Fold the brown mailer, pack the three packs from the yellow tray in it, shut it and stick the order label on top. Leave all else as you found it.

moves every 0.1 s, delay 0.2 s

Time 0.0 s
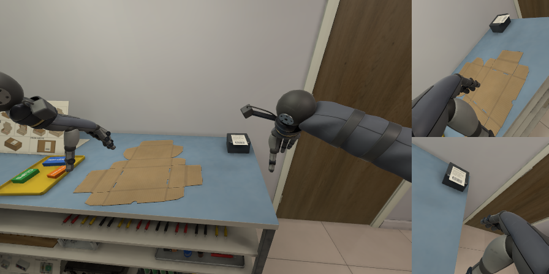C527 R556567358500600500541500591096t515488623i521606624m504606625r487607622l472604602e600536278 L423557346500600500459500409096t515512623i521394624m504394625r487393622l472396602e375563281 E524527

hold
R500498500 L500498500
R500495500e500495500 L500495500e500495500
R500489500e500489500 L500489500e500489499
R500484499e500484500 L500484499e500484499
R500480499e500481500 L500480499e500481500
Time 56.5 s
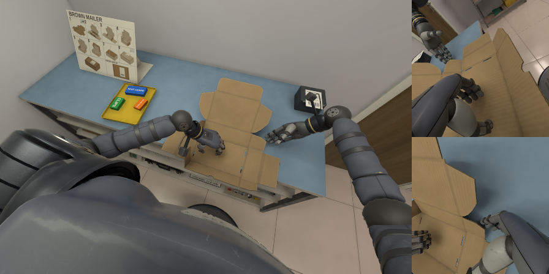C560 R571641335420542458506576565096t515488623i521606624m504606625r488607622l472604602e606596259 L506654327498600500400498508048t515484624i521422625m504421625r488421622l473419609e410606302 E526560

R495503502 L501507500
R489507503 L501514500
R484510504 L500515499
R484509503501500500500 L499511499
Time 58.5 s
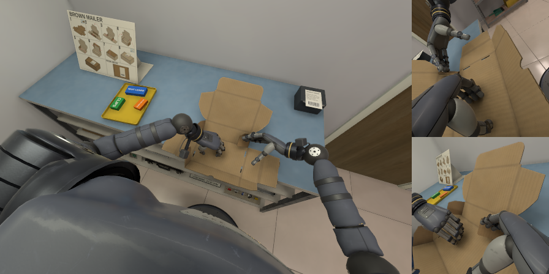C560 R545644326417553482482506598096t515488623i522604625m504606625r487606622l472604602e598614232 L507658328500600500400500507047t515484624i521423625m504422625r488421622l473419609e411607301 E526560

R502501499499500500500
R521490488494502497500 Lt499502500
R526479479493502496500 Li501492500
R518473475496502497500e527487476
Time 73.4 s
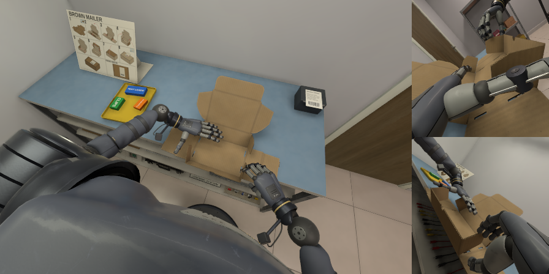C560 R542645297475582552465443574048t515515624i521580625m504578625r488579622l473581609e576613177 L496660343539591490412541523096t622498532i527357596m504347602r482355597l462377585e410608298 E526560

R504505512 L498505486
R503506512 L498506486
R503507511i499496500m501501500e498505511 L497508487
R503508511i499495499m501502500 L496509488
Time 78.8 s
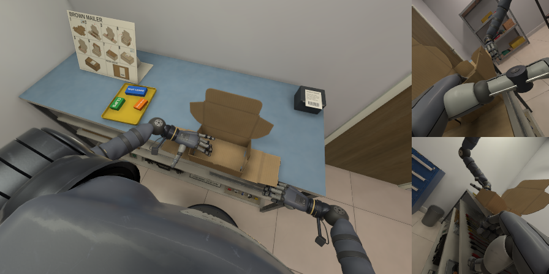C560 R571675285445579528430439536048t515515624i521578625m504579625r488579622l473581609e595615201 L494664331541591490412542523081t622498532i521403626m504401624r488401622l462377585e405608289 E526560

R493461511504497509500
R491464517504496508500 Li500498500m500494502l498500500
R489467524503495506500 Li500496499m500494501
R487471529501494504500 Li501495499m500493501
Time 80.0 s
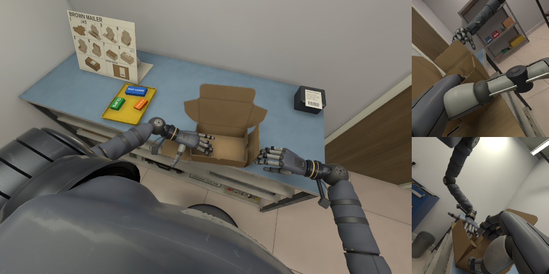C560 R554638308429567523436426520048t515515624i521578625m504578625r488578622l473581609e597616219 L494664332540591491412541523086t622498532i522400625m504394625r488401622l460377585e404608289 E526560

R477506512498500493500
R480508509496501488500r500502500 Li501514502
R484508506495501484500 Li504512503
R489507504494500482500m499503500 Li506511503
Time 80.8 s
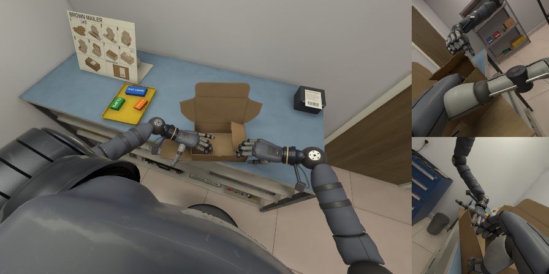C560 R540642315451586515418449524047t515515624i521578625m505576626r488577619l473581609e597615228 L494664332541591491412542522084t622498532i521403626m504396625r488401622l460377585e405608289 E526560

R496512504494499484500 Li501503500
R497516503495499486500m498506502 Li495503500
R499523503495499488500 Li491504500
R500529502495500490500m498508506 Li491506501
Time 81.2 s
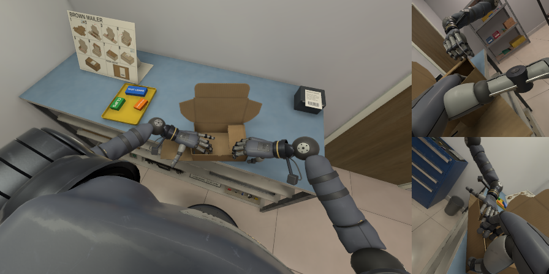C559 R538644316473596509407472525047t515515624i521578625m505576622r487581622l473581609e600612236 L494665332541591491412542522085t622498532i526401625m504396625r488401622l460377585e405608289 E526560

R502529500495501492500m498509508r500499500 Li491508502m501502500
Rm498510511 Li494509502m502503500
Rm498512512r501499499 Li498510503
Rm498513513r501499499 Li504511503
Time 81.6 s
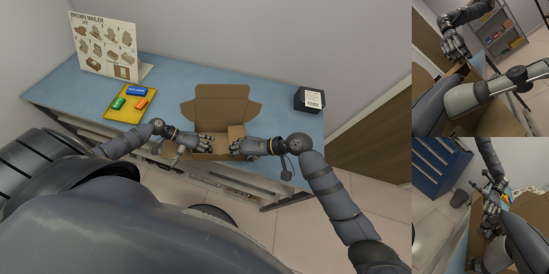C559 R538645318482598508405481525046t515515624i521578625m504574616r487581623l473581609e600611241 L494665332541591490412542523085t622498532i517400625m503395625r488401622l460377585e406608290 E526560

Rm498513514r501498499 Li508511502m500501500
R506527499 Li509504501m499500500
R506521499m498512514 Li510499499m499499500
R507514499 Li509500499
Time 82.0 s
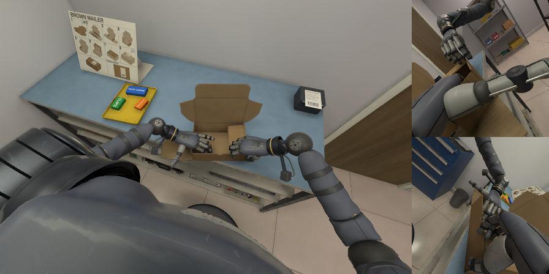C559 R537645318482598509405481525045t515515624i521578625m504572616r487580622l473581609e600612240 L494665332541591490412542523084t622498532i519401626m505397625r488401622l460377585e406608290 E526560

R506508499m499512512r500498500 Li506500499m500499500
R504503500 Li499504500m500499501
R502499500m499512506r499500500 Li491507501m500500501
R501496501m499512503r500501500 Li490510502m500501502
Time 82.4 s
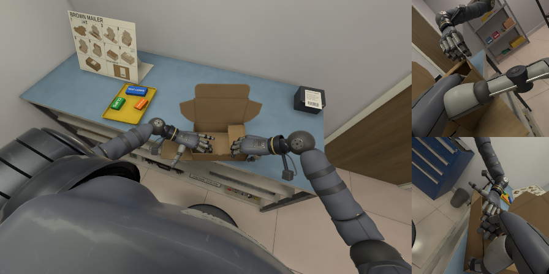C559 R538643317483598507405482525045t515515624i521578625m504573624r488579621l473581609e601611240 L494665332541591490412542522086t622498532i528398624m504396625r488401622l460377585e405608290 E526560

R500496500m499510501 Li490509502m500503501
Rm500503499 Li491508502m500505501
Rm501500499
Rm501498498
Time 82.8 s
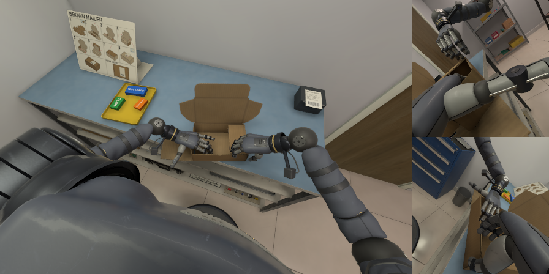C560 R538640316486599504405485526051t515515624i521578625m503585629r487579621l473581609e601610241 L494665331541591490412542523086t622498532i520400625m504395626r488401622l460377585e405608289 E526560

Rm501496498
Rm501496498
R501503501m501495498
R501503502m501495498
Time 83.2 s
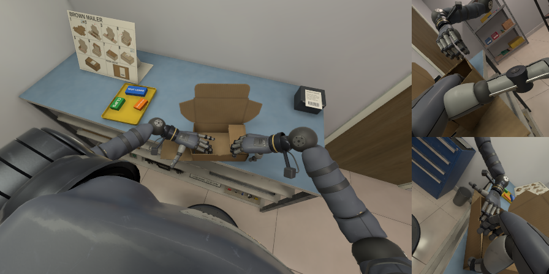C560 R538640316486599504404486526051t515515624i521578625m503585628r488579621l473581609e601610241 L494665331541591490412542523085t622498532i515401625m503396626r488401622l460377585e405608289 E526560

hold
Rm500496499
R500502501
hold
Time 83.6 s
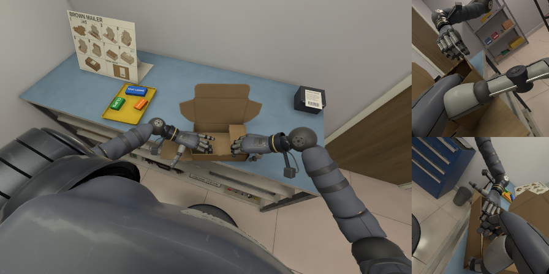C560 R539641316486599504404486526049t515515624i521578625m504580625r488579621l473581609e601610241 L494665331541591490412542523085t622498532i515401625m503396626r488401622l460377585e405608289 E526560

hold
R500501501
R502500501500500502500m500499501
R505498501501499505500
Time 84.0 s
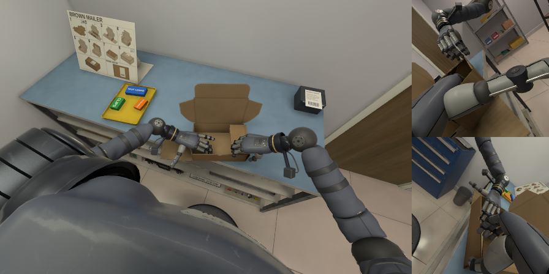C560 R539641316487599504404486526048t515515624i521578625m504578625r488579621l473581609e601610241 L494665331541591490412542523085t622498532i515401625m503396626r488401622l460377585e405608289 E526560

R509496501502499510500
R513494501503499514500
R518493501504500517500
R522493501505502518500
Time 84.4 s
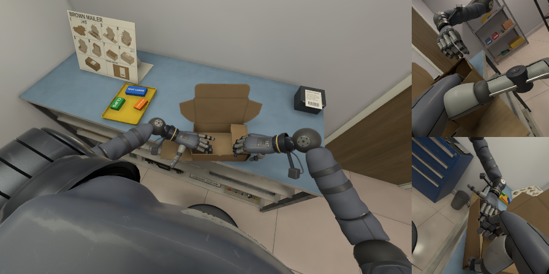C560 R540640316479598506406478525048t515515624i521578625m504577625r488579621l473581609e602610239 L494665331541591490412542523085t622498532i515401625m503396626r488401622l460377585e405608289 E526560

R526495500505504517500m499501500
R529497500505504517500
R533501501505504516500
R539507502505505515500m500501500
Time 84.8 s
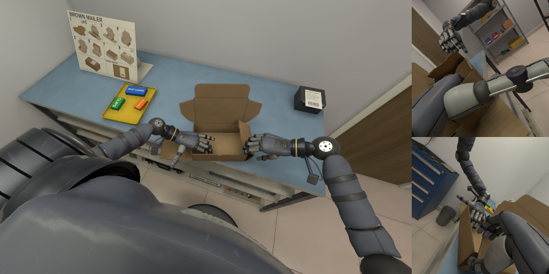C560 R548636316455588513415453524047t515515624i521578625m504577625r488579621l473581609e603611231 L494665331541591490412542523085t622498532i515401625m503396626r488401622l460377585e405608289 E526560

R541513503504505512500
R540518507503504508500
R535520513501503504500
R530519522500503502500
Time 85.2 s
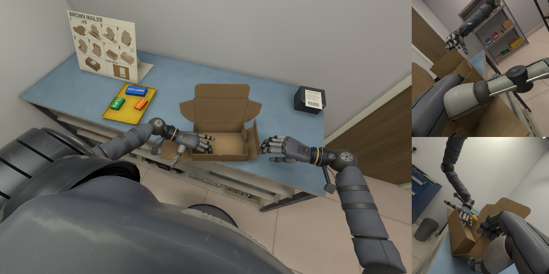C560 R563638317438575523429434526048t515515624i521578625m503578625r488579621l473581609e602612226 L494665331541591490412542523085t622498532i515401625m503396626r488401622l460377585e405608289 E526560

R523516527
R515511527
R508507521
hold
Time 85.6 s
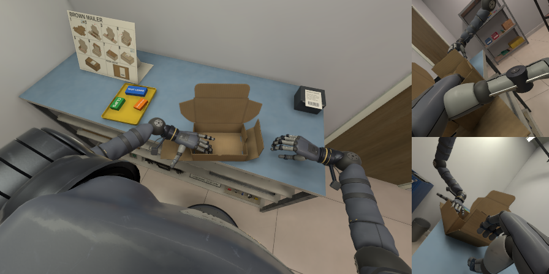C560 R576645325435572526434430527048t515515624i521578625m504578625r488579621l473581609e601611237 L494665331541591490412542523085t622498532i515401625m503396626r488401622l460377585e405608289 E526560

R501501503500500500500
hold
hold
R490497502500498499500
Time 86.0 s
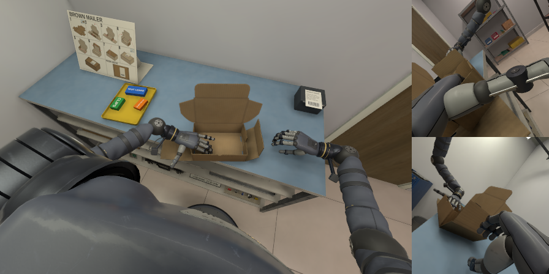C560 R578647330436572526434430527048t515515624i521578625m504578625r488579621l473581609e601609244 L494665331541591490412542523085t622498532i515401625m503396626r488401622l460377585e405608289 E526560

R479492504500496499500
R471487505500494500500
R467485506500493500500e496501506
R467488506500490500500
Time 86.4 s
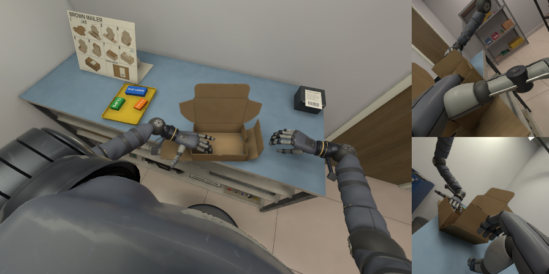C560 R574645330435572525432431525048t515515624i521578625m504578625r488579621l473581609e600609244 L494665331541591490412542523085t622498532i515401625m503396626r488401622l460377585e405608289 E526560

R469491506500487500500
R469494506499486501500
R469497506499487500500
R469501505500488500500
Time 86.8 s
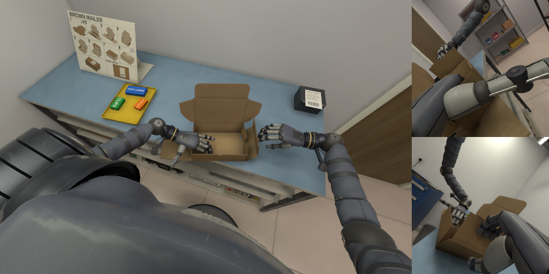C560 R560640332432572515429431515048t515515624i521578625m504578625r488579621l473581609e597609250 L494665331541591490412542523085t622498532i515401625m503396626r488401622l460377585e405608289 E526560

R471504505500489499500
R476506504500491495500
R482507504500494490500
R488506502500497486500
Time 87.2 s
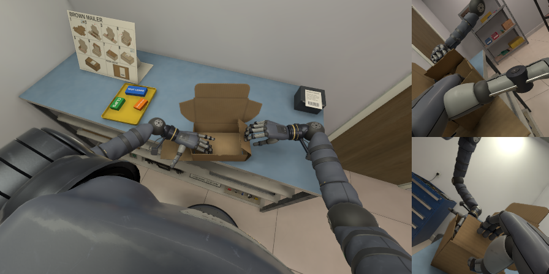C560 R547639333431572502428431502048t515515624i521578625m504578625r488579621l473581609e591607260 L494665331541591490412542523085t622498532i515401625m503396626r488401622l460377585e405608289 E526560

R492505501500499484500m501500500
R495506501500500482500
R495507501500500482500e509496499
R496508502501499482500e508494502
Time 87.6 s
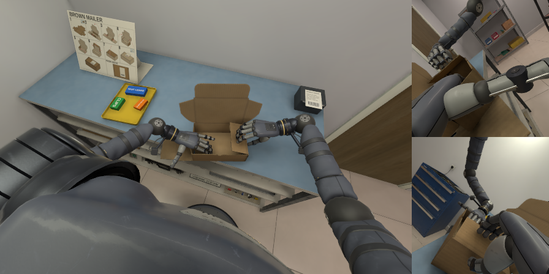C560 R542642333446584498416446497048t515515624i521578625m504578625r488579621l473581609e590606262 L494665331541591490412542523085t622498532i515401625m503396626r488401622l460377585e405608289 E526560

R496509502501498483500m500501500
R496511502500498485500
R496515502500498488500m500501501
R497517501500499490500
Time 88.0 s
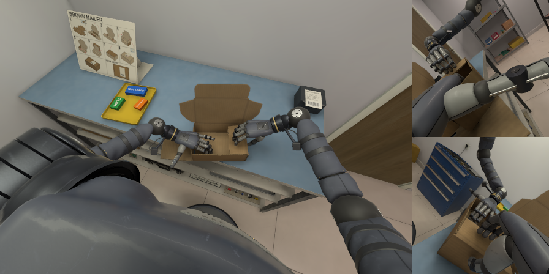C560 R541645334470595499405470495048t515515624i521578625m505578625r488579621l473581609e593604263 L494664331541591490412542523085t622498532i515401625m503396626r488401622l460377585e405608289 E526560

R499516501500500492500m500500501
R500510501500500495500
Rm499499500
hold
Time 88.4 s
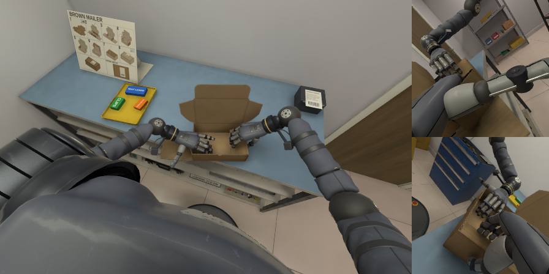C560 R540651334485599499401485494049t515515624i521579625m504579626r488579621l473581609e592603265 L494664331541591490412542523085t622498532i515401625m503396626r488401622l460377585e405608289 E526560

Ri500499500
R501502501t500504500i500500501r500496500l500496500
R501503501500500499500t500505500i500500501r500495500
R502505501500500498500i501500500l500495500
R502505501500500498500t500504500i500499499r500495500l500495500
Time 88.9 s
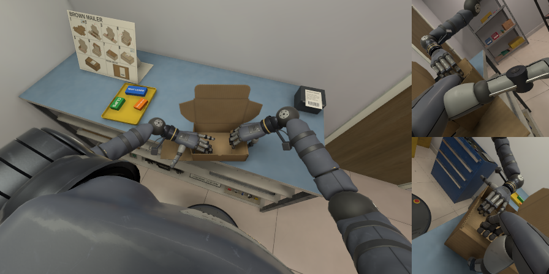C560 R540652334486599499401486493048t515516624i521579625m504579626r488579621l473580609e592603265 L494664331541591490412542523085t622498532i515401625m503396626r488401622l460377585e405608289 E526560

R502504501500500498500t500504500r500495500l500495500
R502504501500500497500r500501500l500495500
R502503501t500504500r500501500l500495500
R502503501t500504500l500495500
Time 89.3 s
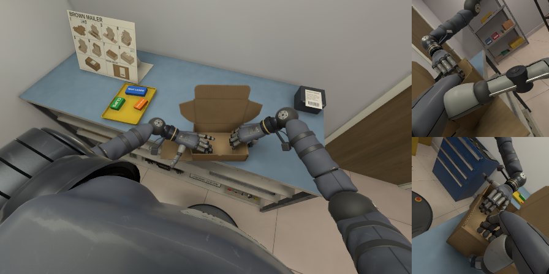C560 R541653334489599499401489493043t515521624i521579625m503579626r488573622l473573609e592603265 L494664331541591490412542523085t622498532i515401625m503396626r488401622l460377585e405608289 E526560

R503504501500500499500t500504500l500495500
R503504501t500506499i500496500m501497499r500499500l500507500
R502503501
R502503501t500505499i500495500m500496500l500506500
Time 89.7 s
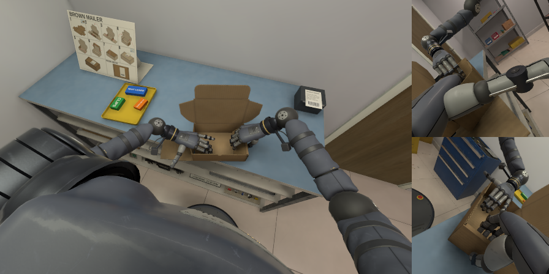C560 R542654334491600500401491493040t515525624i521579625m503579626r488575622l473567609e592603265 L494664331541591490412542523085t622498532i515401625m503396626r488401622l460377585e405608289 E526560

R502502501t501505499m500497500r500499500
R502502501t501505499i500495500m500497500
R502502501t501506498i500494499m500496499r500499500l500498500
R503502501t501507498i500494499m500496499r500499500
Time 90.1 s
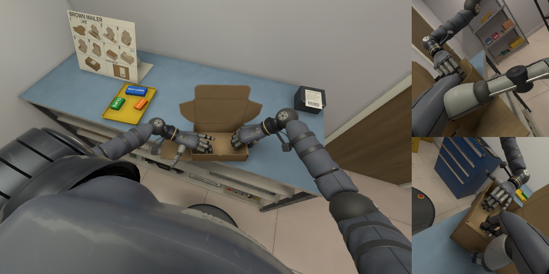C560 R543655334492600500401492493033t515529624i521577625m504576625r488574622l473574609e592603265 L494664331541591490412542523085t622498532i515401625m503396626r488401622l460377585e405608289 E526560

Rt501507498i500494499m500496499r500499500
R502501501t501507499i500494500r500498500
R502500501t501507498i500494499m500497499l500499500
R502500501t501508498i500493499m500496499r500498500
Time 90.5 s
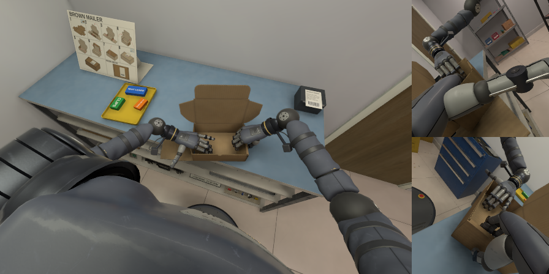C560 R544655334492600500401492493026t515533622i521574625m504573625r488573621l473573609e592603264 L494664331541591490412542523085t622498532i515401625m503396626r488401622l460377585e405608289 E526560

Rt501509498i500492499m500495500r500498500l500498500
R502500500t501509498i499492499m500496500
Rt501510497i499491498m500496499r500498500l500498500
R502500501t502512496i499489497m500494498r500498500l500497500
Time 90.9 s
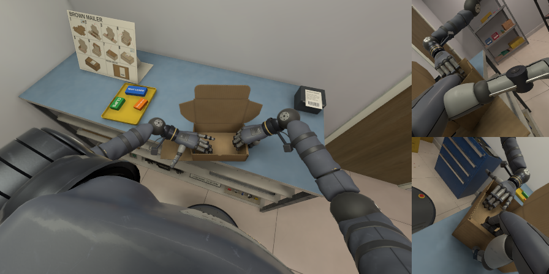C560 R544655334492600500401492493021t515536622i521572625m504571624r488570621l473572609e592603264 L494664331541591490412542523085t622498532i515401625m503396626r488401622l460377585e405608289 E526560

R502500501t502513495i500488497r500497499
Rt502514495i500488497m500493498
Rt502515495i500488497r500497499
Ri500487497r500498500
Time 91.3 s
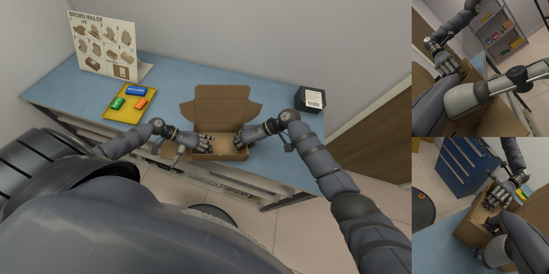C560 R545655333491600500401491493018t515537622i521571625m504570625r488569621l473569609e593603264 L494664331541591490412542523085t622498532i515401625m503396626r488401622l460377585e405608289 E526560

Rt502516494i500486497m501493499
Rt503518493i500486496m501492498r500498500l500499500
Rt503519492i499485496r500497499
R501499501t503520492i499485496m500492498l500498500
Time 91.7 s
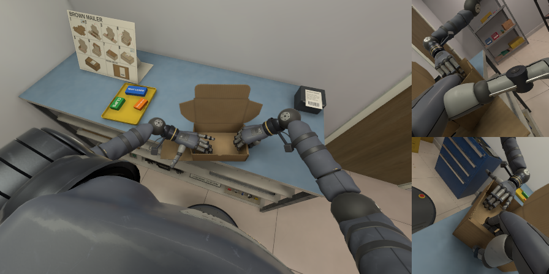C560 R545655333492600500401492493016t515538622i521569625m504569624r488568621l473568609e593603264 L494664331541591490412542523085t622498532i515401625m503396626r488401622l460377585e405608289 E526560

R500498501t503521491i499485496r500497499
hold
Rt504523490i500485495m500493498l500498500
Rt504523489i500485495m500493498r500498500 Li510502500m501501499
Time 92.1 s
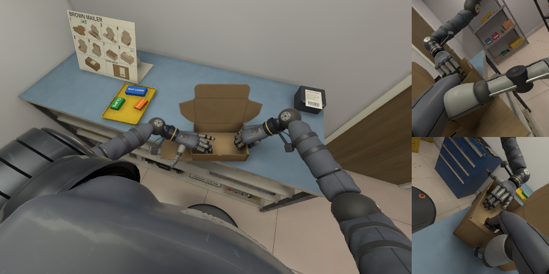C560 R545655333492600500401492493011t515540622i521566624m504565624r488565620l473567609e593603264 L494664331541591490412542523085t622498532i515401625m503396626r488401622l460377585e405608289 E526560

Rt504524488i500485495l500498500 Li510501500m502501498
Rt504524488i499486495m500495498l500498500 Li510501500m502501498
Rt504525488m500494498r500498500 Li509505501m501502499
R498498500t504526487i499485495 L499506500i505508502m500503501
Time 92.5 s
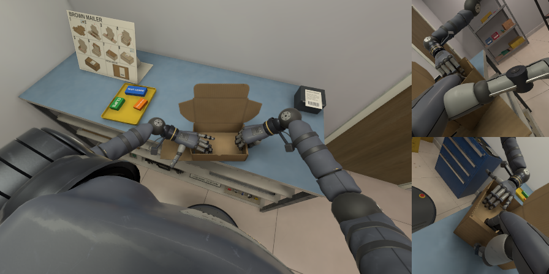C560 R545655333492600500401492493004t515543622i521562624m504562624r488563620l473565609e593603264 L493664331541591490412542523086t622498532i521399624m505395625r488401622l460377585e404608289 E526560

Rt504527486i499483494m501493498r500498500l500499500 Li501511503m498503502
Rt505528485i499482493m501492497r500498500l500498500
Rt505529484i499481493m501491497r500497499 Li490505501m497500502
Rt505530483i500480492 Li490507501m497500502
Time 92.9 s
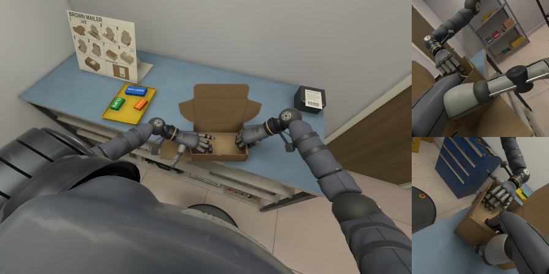C560 R545655333492600500401492493004t515543622i521562624m504562624r488562621l473563609e593602264 L494664331541591491412542522086t622498532i527399625m506396624r488401622l460377585e404608289 E526560

Rt505531482m500491496r501496499 Li490509501m497500502
Rt505533481i499479491m500490496r501497499l500499500 Li492511501m499502501
R498498501t504528485i498483493m500492497 Li497513502m500504501
R498494501500500499500t501511496i498493498m500497499r500499500 Li502514502m502506499
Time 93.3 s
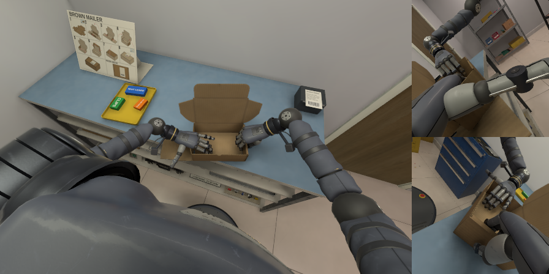C560 R545655333492600500401492493003t516543622i523562624m504561624r488561620l473561609e593603264 L494664331541591490412542523086t622498532i518399625m502394626r488401622l460377585e405608289 E526560

R497489501t500499500i500501500m500501500r499501500l500501500
R498482501500500499500t500498500i500502500m500502500r499503500l500503500
R499475501500500499500t500498499i501504500m501504500r499504500l500505500 Li508500501m501501500
R500473500t500498499i501504500m501505500r500505500l500505500 Li510498500m501497500
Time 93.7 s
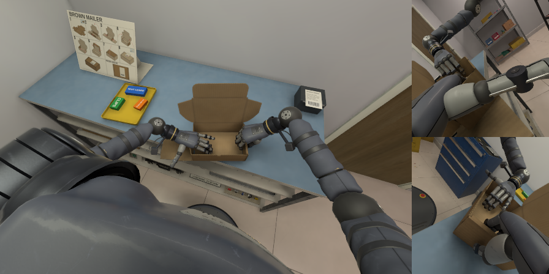C560 R545653333493600500400493493005t516541623i522562625m504561625r488561621l473561609e593602264 L494664331542590490413543523085t622498532i517402625m503396625r488401622l460377585e405608289 E526560

R500475501500501499500t500485500i500510500m500510500r500510501l500510500 Li510498500m500495500
R506482503500503500500t500481501i499507501m500506501r500507501l500509500 Li508502501m500496501
R513491505499504502500t499486502i499503501 Li502505502m499497501
R514500506499504502500m500501500 Li495509502m499500501
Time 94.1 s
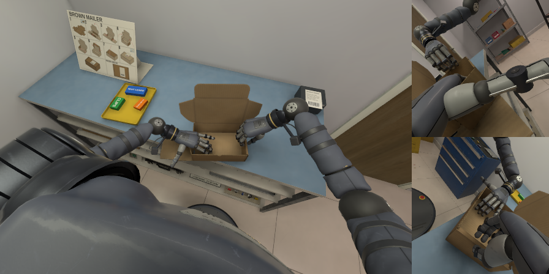C560 R545642333494600500400494494016t516536623i523567625m505567625r487567621l473567609e596599265 L494665331540591490412542523086t622498532i525398625m505396625r488401622l460377585e405608289 E526560

R511506505500504502500i499499500 Li490513502m498504501
R506510503 Li490511501m499507500
R502510501r500501500 Li491512501m500508499
R500511501 Li492512501
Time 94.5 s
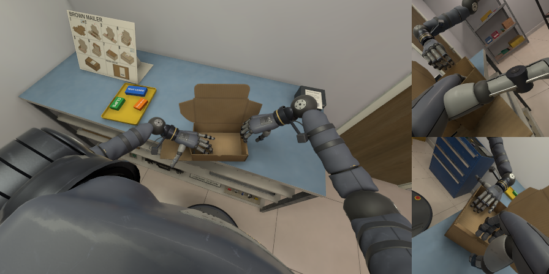C560 R550640335492600500400492500034t515522625i522571626m504571625r487571622l473574609e598599264 L494664331540591490412541523087t622498532i524399625m503394626r488401622l460377585e404608289 E526560

R500513501 Li496512501m502505498
R501516501 Li500511501m503503499
R502518501i500502501 Li506510502m503500500
R502519501m499501501 Li509509502m501497501
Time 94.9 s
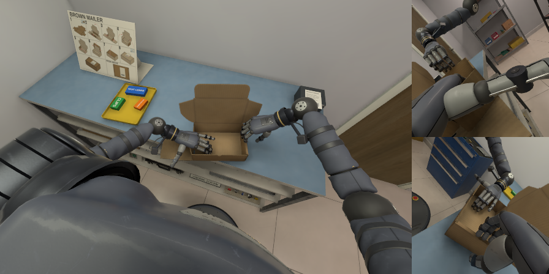C559 R550641336490599501401490500034t515522625i521570625m504571625r487572622l473574609e598599265 L494664331541591489412542523083t622498532i515403625m503399625r488401622l460377585e405608290 E526560

R502517501 Li509508502
R502514501i499503502 Li508508502m499498501
R503509501 Li507507502
R503504501i499504502m500501502 Li504507502
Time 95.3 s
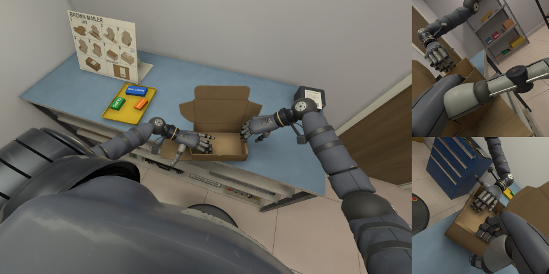C559 R550642336489599501401489500033t515522625i522570624m504571624r487572622l473574609e598600265 L494664332541591490412542522084t622498532i522402625m505397625r488401622l460377585e405608290 E526560

R501500501 Li500507502
R500492501m500499501 Li496508502
R500483501i500499500 Li493509501
R500485500i500498499m500499499 Li491510501
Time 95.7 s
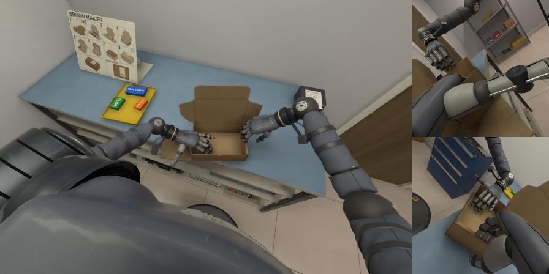C560 R550641336490600500400490500036t515522625i521573626m504572626r487572622l473574609e598599264 L494664332541591490412542522085t622498532i525401626m505396625r488401622l460377585e405608289 E526560

Li491507500
hold
Li498505500m499500500
Li503505500
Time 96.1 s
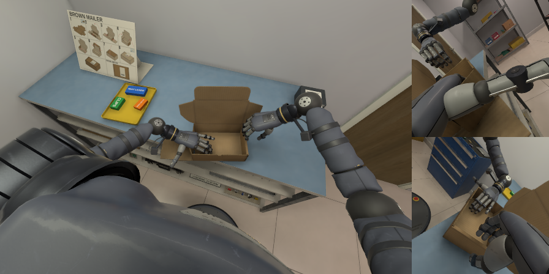C560 R550636335491600501400491500034t515522625i521571625m504571626r487572622l473574609e599598264 L494664331541591489412542523085t622498532i518401625m504396625r488401622l460377585e405608289 E526560

Li507506501
R494497505500502500500t500492500i500508500m500508500r500508500l499508500 Li509507502
R484491512499506499500t500484500i500516500m500517500r501515500l499516499 Li509508502m500501500
R473488514499510498500t500477500i500523500m500524500r501521500l500519498e492497511 Li508509503
